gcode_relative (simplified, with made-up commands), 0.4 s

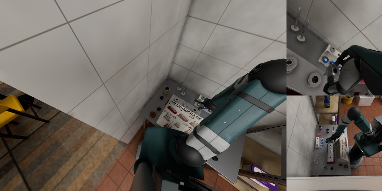R 446 -208 181, -5 3 -100, 86 -50 -5, 21, tips 17 21 107, 17 71 108, 6 45 63. Base. Camera 5 189 931, 49 12 -86, 24 -97 0

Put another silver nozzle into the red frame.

G91 G1 X-7.7 Y12.2 Z-6.0 A0.0 B0.3 C0.9 S6.0
